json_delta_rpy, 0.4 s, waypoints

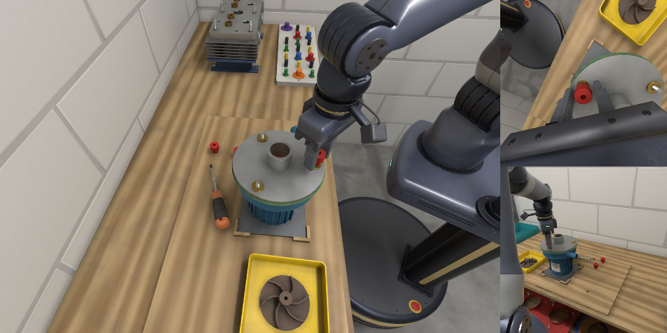R 328 350 214, 0 0 -100, 27 96 0, 35. Base. Camera 262 693 596, 33 -52 -78, -85 -53 0

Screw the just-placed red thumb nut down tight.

{"arm": {"position": {"x": 0.3, "y": 0.0, "z": -0.2}, "rotation": {"roll": 0.0, "pitch": 0.1, "yaw": 55.4}}}
